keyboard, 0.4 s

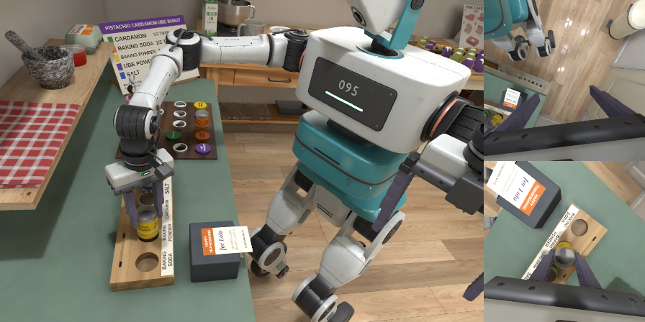R -160 583 499, 0 100 0, -79 0 -61, 49. L 304 353 273, 0 100 0, 64 0 -76, 128. Base. Camera 684, 7 62 78, 99 -11 0

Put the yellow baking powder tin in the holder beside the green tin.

R> f11 x10
